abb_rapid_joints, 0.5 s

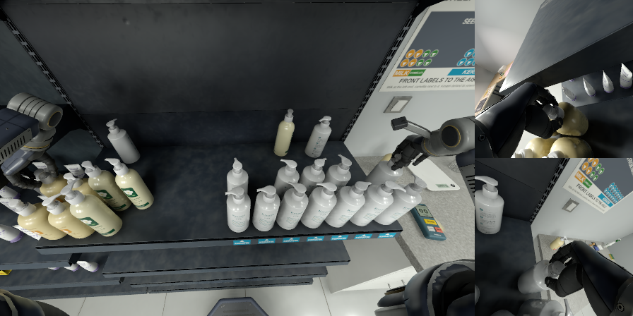R joints 84 70 -62 95 48 -86 34, 462 -523 180, 3 0 -100, 79 -61 2, 24, tips 16 28 124, 21 69 126, 4 66 126, -12 60 121, -28 62 109. L joints 62 94 -92 66 59 -104 109, 477 562 163, -1 2 -100, 34 -94 -2, 22, tips 17 -30 123, 21 -68 126, 3 -66 125, -13 -62 122, -27 -64 110. Torso joints 832. Base. Camera 115 -4 594, 69 -4 -72, -5 -100 0
T_ROB_R: MoveAbsJ [84.1,69.8,-62.4,95.1,47.6,-85.8,34.3], vmax, fine, tool0;
T_ROB_R: g_MoveTo 24.3;
T_ROB_R: Set_thumb [15.7,28.1,124.0];
T_ROB_R: Set_index [21.5,68.7,125.8];
T_ROB_R: Set_middle [4.5,66.1,125.6];
T_ROB_R: Set_ring [-12.2,59.9,121.3];
T_ROB_R: Set_little [-27.9,61.8,109.2];
T_ROB_L: MoveAbsJ [62.4,94.0,-92.4,65.9,59.0,-103.6,109.1], vmax, fine, tool0;
T_ROB_L: g_MoveTo 22.4;
T_ROB_L: Set_thumb [16.9,-29.7,123.5];
T_ROB_L: Set_index [21.4,-68.1,125.5];
T_ROB_L: Set_middle [2.6,-66.1,125.0];
T_ROB_L: Set_ring [-12.8,-62.1,121.7];
T_ROB_L: Set_little [-27.1,-63.9,109.6];
Set_torso [832.0];
Set_base [0.0,0.0,0.0];

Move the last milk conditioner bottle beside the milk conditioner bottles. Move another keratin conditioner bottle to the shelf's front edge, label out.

T_ROB_R: MoveAbsJ [84.3,70.0,-62.2,95.3,47.8,-86.0,34.1], vmax, fine, tool0;
T_ROB_R: g_MoveTo 9.6;
T_ROB_R: Set_thumb [20.9,66.4,105.8];
T_ROB_R: Set_index [20.1,42.0,115.8];
T_ROB_R: Set_middle [4.9,51.0,119.4];
T_ROB_R: Set_little [-27.8,61.7,109.2];
T_ROB_L: MoveAbsJ [63.6,94.6,-93.1,66.9,60.4,-104.5,111.3], vmax, fine, tool0;
T_ROB_L: g_MoveTo 7.6;
T_ROB_L: Set_thumb [18.9,-66.7,105.5];
T_ROB_L: Set_index [19.9,-40.9,114.6];
T_ROB_L: Set_middle [4.6,-53.1,119.0];
T_ROB_L: Set_ring [-12.8,-62.0,121.7];
T_ROB_L: Set_little [-27.0,-63.9,109.6];
